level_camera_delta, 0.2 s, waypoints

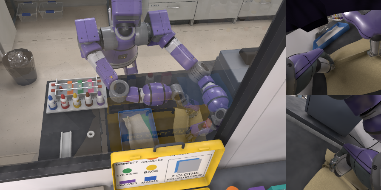R 321 1153 848, 1 100 0, 100 -1 0, 0, tips 16 41 122, 24 52 126, 4 50 125, -12 47 122. L 325 1154 693, 0 100 0, 99 0 14, 0, tips 17 -64 118, 21 -75 125, 4 -69 124, -13 -69 122. Base. Camera 1169, 4 76 64, 100 -5 0

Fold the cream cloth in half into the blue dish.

R496498500500500501500t502522490i495482492m501490495r500500500 L500497500500500499500t501490494i500515497m500503499 B500500500
